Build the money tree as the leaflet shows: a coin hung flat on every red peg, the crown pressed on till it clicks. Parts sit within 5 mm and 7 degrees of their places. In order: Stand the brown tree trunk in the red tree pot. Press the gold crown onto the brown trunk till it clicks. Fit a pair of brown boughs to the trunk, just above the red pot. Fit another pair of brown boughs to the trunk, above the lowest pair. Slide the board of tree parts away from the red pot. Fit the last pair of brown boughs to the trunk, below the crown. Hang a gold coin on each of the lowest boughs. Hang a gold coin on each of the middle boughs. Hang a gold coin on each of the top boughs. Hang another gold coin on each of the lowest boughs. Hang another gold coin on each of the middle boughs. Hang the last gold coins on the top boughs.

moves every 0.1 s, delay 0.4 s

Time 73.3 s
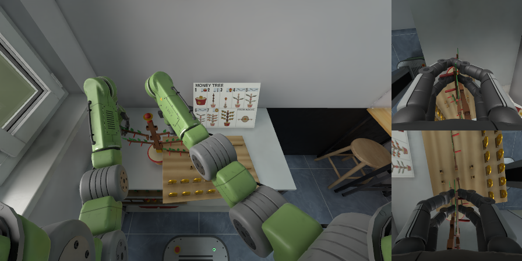C552 R480648364520598498500498400000t518492645i518507646m482507646r482492645e510595300 L414648365490599510513491599000t519498641i518492647m482491645r482506646e438611287 E500552

R500500503 L502500503499500500500
R500501504 L502500505
R500501504 L502501505
R500500504501500500500 L503500504
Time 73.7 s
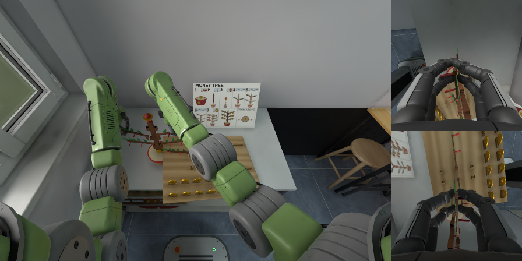C552 R480648363520598498500498400000t518492645i518507646m482507646r482492645e510594300 L414648364490599510513491599000t519498641i518492647m482491645r482506646e438610286 E500552

R500500504 L503499503
R500500503 L503499502500500500500
R501500503 L502500503
R501502502 L502502502
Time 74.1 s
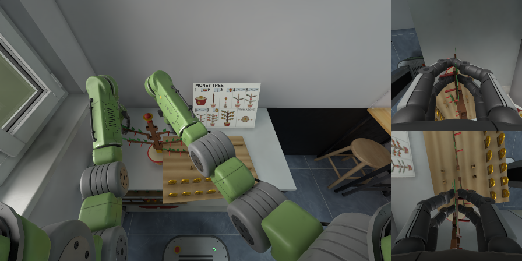C552 R480649366521598498500498400000t518492645i518507646m482507646r482492645e509594301 L414649366490599509513492599000t519498641i518492647m482491645r482506646e438610288 E500552

R501503501 L502503501500499500500
R501504499 L502504500
R501504499 L502504499500500500500
R501504498 L502504499
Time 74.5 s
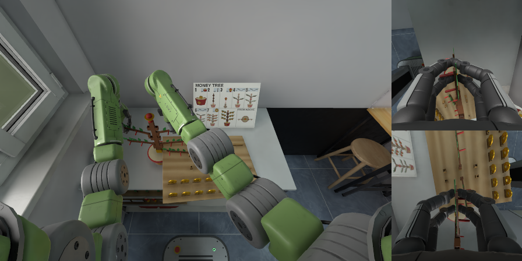C552 R479650368521598499500499400000t518492645i518507646m482507646r482492645e508593303 L415649368490599509513492599000t519498641i518492647m482491645r482506646e438609290 E500552

R501504498 L502505499
R501506498 L502506499
R501499499 L501498500500500500500
Rt501527482i499459466r499538473 L503496500m500538475
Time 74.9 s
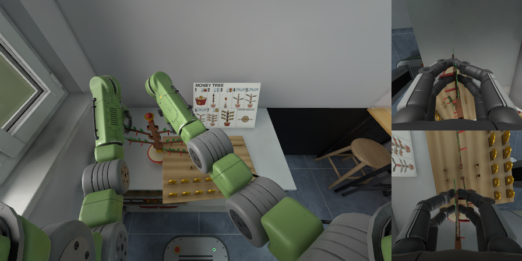C552 R479652368521598499500499400000t518492646i518507646m482507646r482492645e508593304 L415651369490599509513493599000t519498641i518491647m482491645r482506646e438610291 E500552

R500499499
Lm500538474
hold
hold
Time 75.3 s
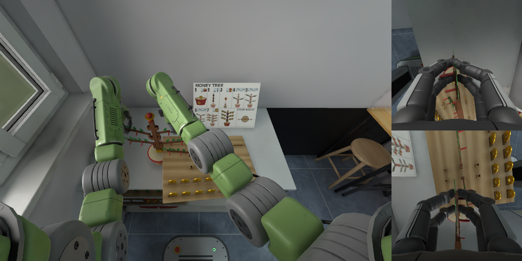C552 R479652369520598499500499400000t518492646i518507646m482507646r482492645e508594304 L415651369490599509513492599000t519498641i518491647m482491645r482506646e438610291 E500552

L501499498
R501499498 L501499498
R502494496 L501494497
R502489493500501500500 L500489494
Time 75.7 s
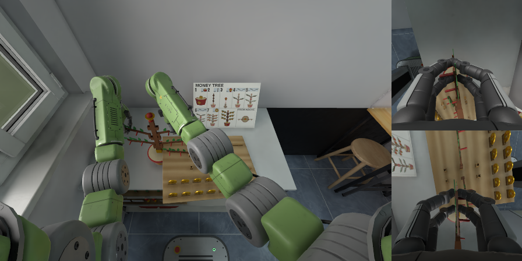C552 R479652368521598499500499400000t519492645i518507645m482507646r482492645e508594304 L415651369490599509513493599000t519498641i518491647m482490645r482505646e438610291 E500552

R504490488 L499490489500500499500m500539474
R505494485 L498496486
R504498488 L498498489
hold
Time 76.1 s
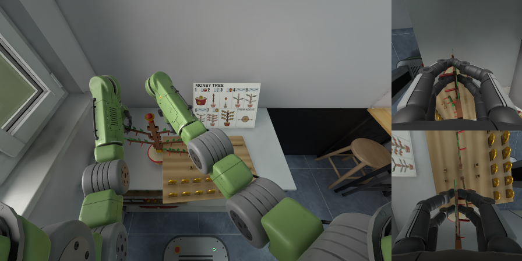C552 R479651367521598499500499400000t519492645i518507645m482507646r482492645e508594303 L415650368490599509513492599000t519498641i518491647m482490645r482505646e438610290 E500552

hold
hold
hold
hold
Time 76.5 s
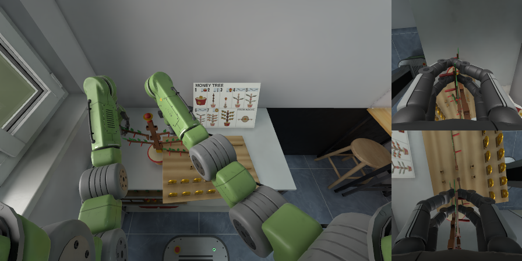C552 R480649364521598499499499400000t519492645i518507645m482507646r482492645e510595300 L414648365491599509513492599000t519498641i518491647m482490645r482505646e438610288 E500552

R502498498500500500500
L502499499
R500499501 L502500501
R499500503 L502500503499500500500
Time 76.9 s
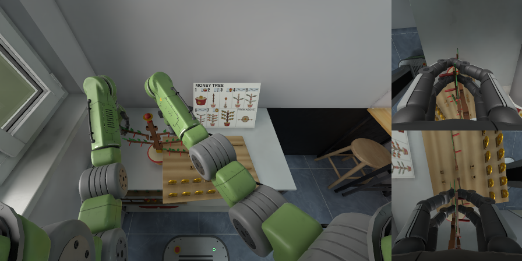C552 R480649363521598498499499400000t519492645i518507645m482507646r482492645e510595300 L414648364491599509513493599000t519498641i518491647m482490645r482505646e438610287 E500552

R499500504 L502500505
R500500503 L502500505
R500500503 L502500504m500539473
R500500502 L502500502500500500500
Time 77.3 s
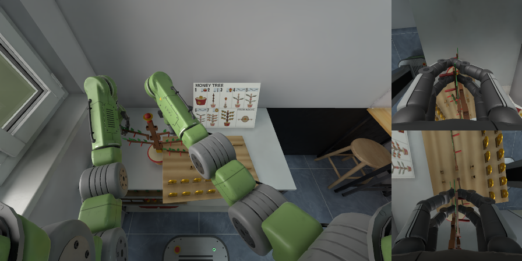C552 R480649364521598498499498400000t519492645i518507645m482507646r482492645e509594301 L414648365491599509513493599000t519498641i518491647m482490645r482505646e438610288 E500552

R500499502 L502500503
R500500502 L502500503
R501501502 L502502502r500459467
R501504501 L502504501500500500500
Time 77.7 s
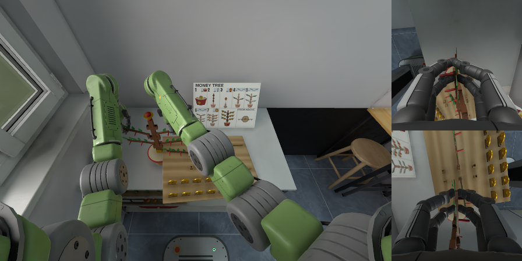C552 R479649366521598498499498400000t519492645i518507645m482507646r482492645e509593302 L414649367491599507512494599000t519498641i518491647m482490645r482505646e438609290 E500552

R501504499 L501504500m500540471r500460468
R501504498 L501504499
R502505498 L501504499500499500500
R502506498 L501504499
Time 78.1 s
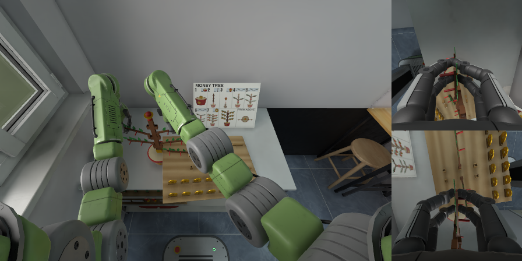C552 R479650368521598498499498400000t519492645i518507645m482507646r482492645e508592304 L415650369491599507513494599000t519498641i518491647m482490645r482505646e438609292 E500552

R502507498 L501504499
R501507498 L501505499
R501500499500500500500 L501498499500500500500
R501498499500500499500
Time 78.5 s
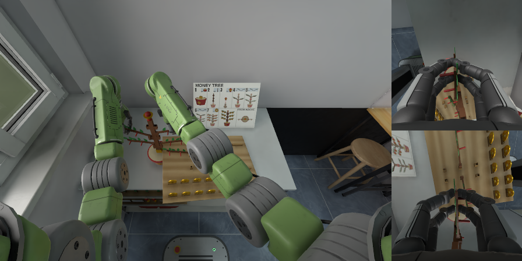C552 R478652368520598498499499400000t519492645i518507646m482507645r482492645e508594304 L415652369491599506513495599000t519498642i518492647m482490645r482505646e437609292 E500552

L500497500
hold
hold
hold
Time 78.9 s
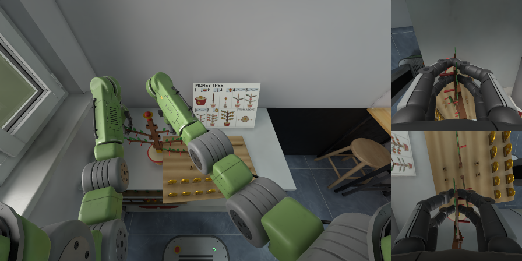C552 R478652368519598499499499400000t519492645i518507645m482507645r482492645e508595304 L415653369492599506513495599000t519498642i518492647m482490645r482505646e437610292 E500552

hold
R502502497500501498500 L501500500
R501504497 L501501500501499500500
R501505498500500498500 L501502500
R501506498500500498500 L501504499
R501507497 L501504500
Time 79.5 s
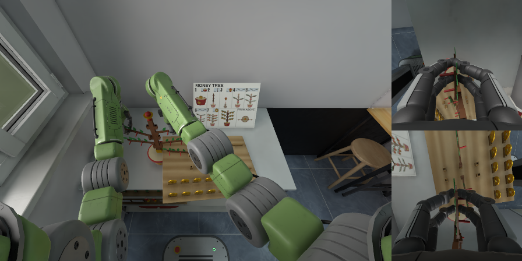C552 R478652368520598499499499400000t519492645i518507645m482507645r482492645e508594304 L415653369491599506513495599000t519498642i518492647m482490645r482505646e437609292 E500552

R501508497500500497500t499528482m500461472r500538474 L501504500501499500500
R501507498 L501503501
Lt499479486r500460469
hold
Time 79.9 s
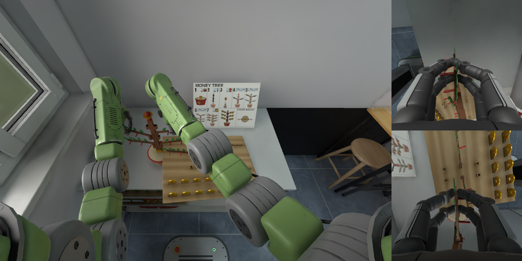C552 R478653368520598499499499400000t519492645i518507646m482507645r482492645e508594304 L414654370492599507512494599000t519499642i518492647m482490645r482505646e437610293 E500552

hold
R501500499500500500500 L501498499500500500500
hold
R501501499
L500499500
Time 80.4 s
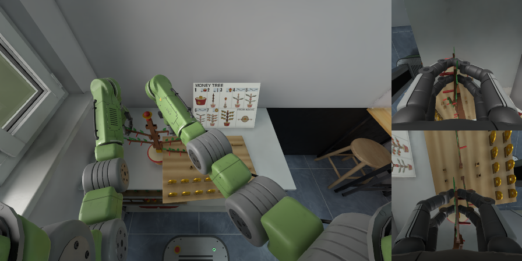C552 R478654369521598499499499400000t518492646i518507646m482507645r482492645e507595304 L414655370492599507512494599000t519499642i518492647m482490645r482504646e437611293 E500552

hold
hold
R501499499500500500500 L501497499500500500500
Lt499481485i500540467
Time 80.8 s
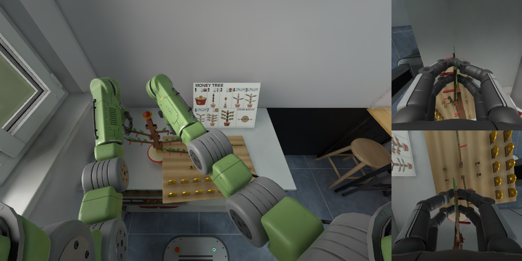C552 R478654369519598499499499400000t518492646i518507645m482507645r482492645e508595304 L415654370493600507513494599000t519499642i518492647m482490645r482504646e437610292 E500552

Li500539468
Lt499482486
Lt499483487i500538469
Rt500518491i500473483m500474486r500525487 L501502499t499485488i500535472m500539474r500462471
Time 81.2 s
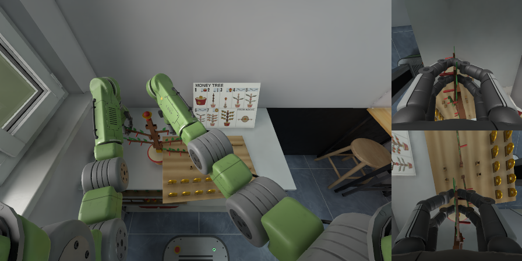C552 R478653369519598499500499400000t518492646i518507645m482507645r482492645e508595304 L415654370493600507513494599000t519498642i518492647m482490645r482505646e437610293 E500552

Rt500503499i500495498m500495499r500505499 Lt499498495i500520485m500525486r500477485
Rt500499500i500501500m500501500r500499500 Lt499516503i500495499m500503498r500502498
Rt500499500i500501500 Lt500525505i500481503m500491501r500514501
Rt500499499i500501499m500501499r500499499 Lt500522505m500489502r500515501
Rt500498499i500502499m500501499r500499499 Lt500511502i500487503m500488502r500514501
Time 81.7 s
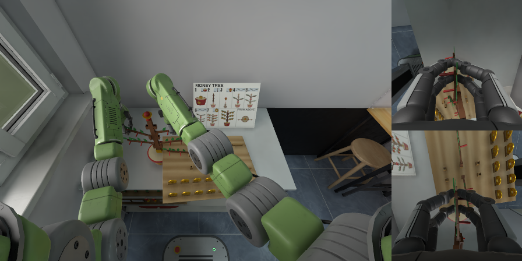C552 R478653369519598499500499400000t518491646i518507645m482507645r482492646e508595304 L415654370493600507513494599000t519500640i518493646m482490645r482505646e437610293 E500552

Rt500493499i500509500m500508500r500492500 L501498498t500501501i500496500m500495501r500505500
Rt500491501i500510501m500512501r500490501 Lt500498501i500500499m500499500
Rt500494501m500509501r500492501 Lt500498501i500502499m500501500
Rm500504501 Lt500498501
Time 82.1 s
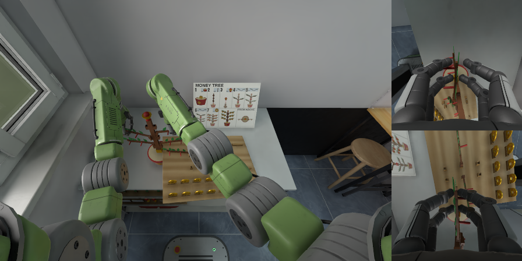C552 R478654368519598499499499400005t518488646i518509646m482510646r482489646e508595304 L415654369493600507513494599027t519522644i518480648m482484646r482516646e437610292 E500552

Rr500499500
Ri500501500 Li500502499r500499500
Lt500499500
Lt500499500
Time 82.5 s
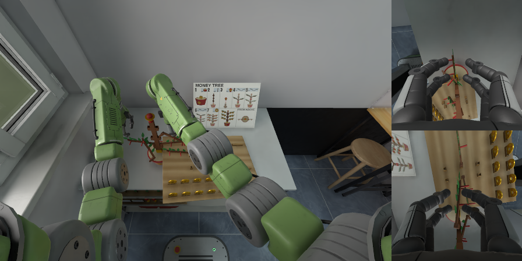C552 R478654368520598499499499400022t518480646i518518646m482519646r482481646e508595304 L415654369493600507513494599031t519523646i518477648m482479647r482521646e437610292 E500552

hold
Lt500499500
Li500501500
hold
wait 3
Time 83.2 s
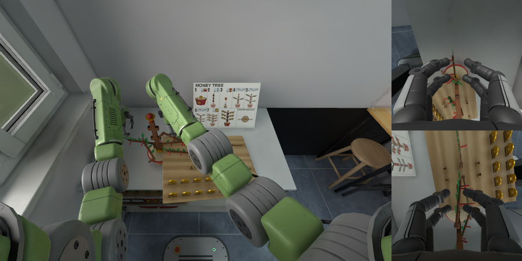C552 R478654368520598499499499400024t518480647i518520646m482520647r482480646e508595304 L415654369493600507513494599025t519520646i518479647m482480647r482520646e437610292 E500552

L503499498501499501500
hold
L502498499501500501500
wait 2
R504501496502501498500t500501500i500499500m500499500r500501500 L502500495500501501500i500501500m500501500
R508501493505502497500t500503499i500496499m500496499r500504499 L503499491501502501500t500498500i500504499m500504499r500497499
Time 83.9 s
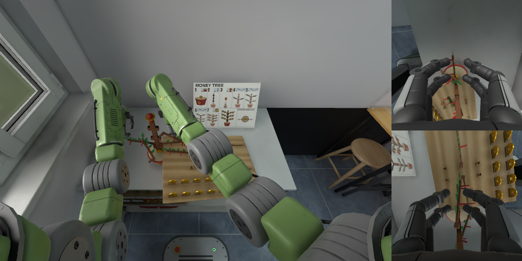C552 R478654368520598499499499400024t518480647i518520646m482520647r482480646e508595304 L415654369492599508512493599025t519520646i518480646m482480647r482520646e438611291 E500552

R512498491509503499500t500509497i500488496m500488496r500512496 L505496486502504502500t500489496i500516494m500516494r500484494
R516492490513504501500t500502499i500497499m500497499r500503499 L506492483503505504500t500499500i500502500m500503500r500498500
R520489489517504502500t500498501i500503501m500503501r500497501 L509493479504506506500t500492497i500512495m500513495r500488496
R523487488519505503500 L513494477504506507500t500504502i500493503m500493503r500507503
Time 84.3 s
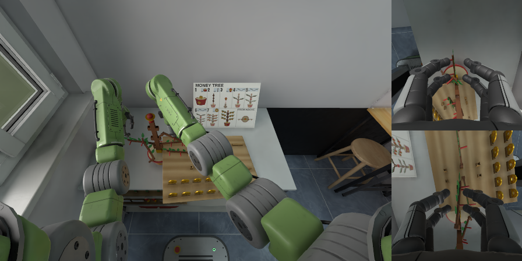C552 R479654368521598501498501400023t518481647i518519646m482520647r482481646e508596303 L415654368491599508513493599024t519520646i518480646m482480647r482520646e438611290 E500552

R526486488521505503500 L517498477504507509500
R526486489522505504500r500499501 L521502479504508511500
R526487489522506505500 L526507481504509512500
R526487489521505506500 L533510482506511512500
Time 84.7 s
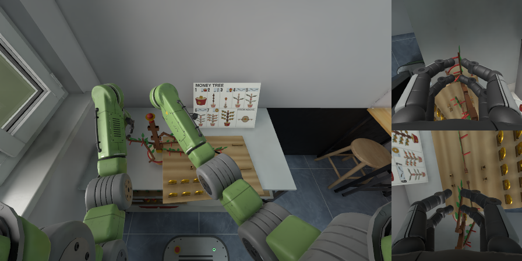C552 R486651365520596520492522403017t518483646i518516645m482516646r482484646e515607292 L418652361486598514521489597006t519513644i518491643m482492643r482510643e441615282 E500552

R526487490521504507500 L541512485508514511500m500499500
R524488490520504507500 L547513487510516510500
R522489491518504506500 L550512489512517507500
R519491492516503506500 L549512491513518505500
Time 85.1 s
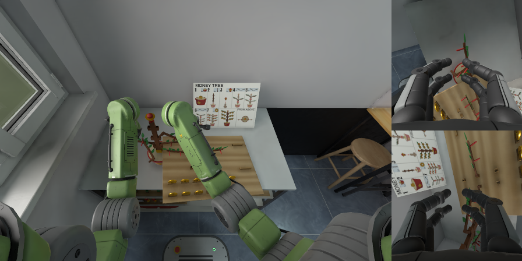C552 R496645361516586548482550415020t518482646i518518646m482518646r482482647e525622276 L427653354473593524535487593019t519518646i518483646m482483647r482518646e447621269 E500552

R515492494514502506500 L546511493513518504500
R513494495511501505500 L543510495513517502500
R511495495509501504500 L536508497512514501500
R508496496507501503500 L529507497509511501500
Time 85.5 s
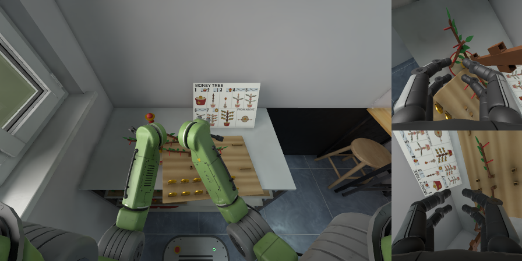C552 R506639359511571569472569433020t518482646i518518646m482518646r482482647e535632261 L446658349469584545558479579019t519518646i518482646m482482647r482518646e451630252 E500552

R505496497505501502500 L520505498507508500500
R504498498503500501500 L513503498505506500500
R502499498502500501500
L502500499
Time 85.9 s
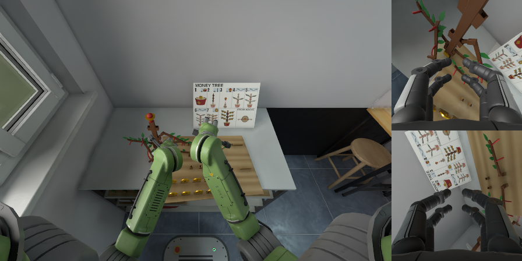C552 R511637357507560579466576445020t518482646i518518646m482518646r482482647e542637252 L464662348478573565575470559020t519518646i518482646m482482647r482518646e448634240 E500552

hold
hold
hold
hold
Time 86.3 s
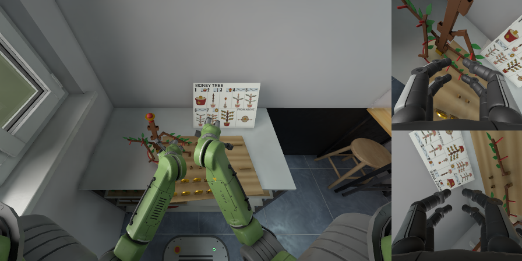C552 R512636357506557582464578448020t518482646i518518646m482518646r482482647e544638249 L469663348482569570579467552020t519518646i518482646m482482647r482518646e446636237 E500552

hold
R499500499 L499500500
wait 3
R501499499 B500503500
B498512500
B496525500
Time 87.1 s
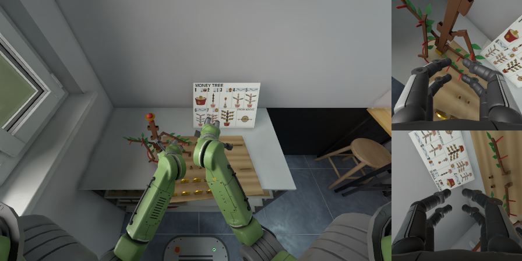C552 R512636357506557582464578448020t518482646i518518646m482518646r482482647e544638249 L468663348482569570579467552020t519518646i518482646m482482647r482518646e446636237 E500552

R495499498500500499500 L496499498 B495538500
B494547501
B492553501
B492556500
